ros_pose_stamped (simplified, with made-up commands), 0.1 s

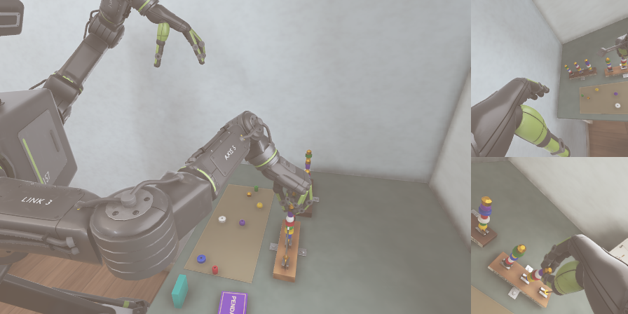R 626 -165 138, 0 0 -100, 92 -39 0, 4, tips 13 37 124, 24 56 124, 6 57 125, -10 43 56, -22 42 51. L 425 141 438, 0 0 -100, -100 0 0, 96, tips 15 12 123, 21 -106 124, 4 -106 125, -13 -107 122, -28 -104 102. Base. Camera 393 -632 544, 19 86 -47, 97 -24 -4
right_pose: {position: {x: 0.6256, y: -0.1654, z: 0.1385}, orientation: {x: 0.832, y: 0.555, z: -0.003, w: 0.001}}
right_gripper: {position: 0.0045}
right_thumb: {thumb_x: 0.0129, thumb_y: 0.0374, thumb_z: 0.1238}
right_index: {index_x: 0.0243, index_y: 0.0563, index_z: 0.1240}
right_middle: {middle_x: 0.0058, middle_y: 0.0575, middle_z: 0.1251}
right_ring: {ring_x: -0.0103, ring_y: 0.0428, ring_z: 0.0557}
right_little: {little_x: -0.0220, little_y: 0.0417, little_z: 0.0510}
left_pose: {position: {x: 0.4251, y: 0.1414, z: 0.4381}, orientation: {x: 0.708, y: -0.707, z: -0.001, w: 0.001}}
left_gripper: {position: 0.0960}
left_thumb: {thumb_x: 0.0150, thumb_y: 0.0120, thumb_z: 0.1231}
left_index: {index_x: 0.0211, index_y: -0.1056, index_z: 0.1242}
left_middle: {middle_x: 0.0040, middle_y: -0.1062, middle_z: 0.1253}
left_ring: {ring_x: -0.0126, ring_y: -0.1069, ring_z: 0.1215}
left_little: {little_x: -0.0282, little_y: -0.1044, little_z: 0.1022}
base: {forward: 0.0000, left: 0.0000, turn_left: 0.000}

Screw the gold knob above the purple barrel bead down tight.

right_pose: {position: {x: 0.6266, y: -0.1652, z: 0.1393}, orientation: {x: 0.858, y: 0.514, z: -0.003, w: 0.000}}
right_gripper: {position: 0.0000}
right_thumb: {thumb_x: 0.0203, thumb_y: 0.0605, thumb_z: 0.1138}
right_index: {index_x: 0.0219, index_y: 0.0479, index_z: 0.1206}
right_middle: {middle_x: 0.0057, middle_y: 0.0463, middle_z: 0.1190}
right_ring: {ring_x: -0.0106, ring_y: 0.0424, ring_z: 0.0560}
right_little: {little_x: -0.0216, little_y: 0.0416, little_z: 0.0511}
left_pose: {position: {x: 0.4250, y: 0.1414, z: 0.4382}, orientation: {x: 0.708, y: -0.707, z: 0.000, w: 0.001}}
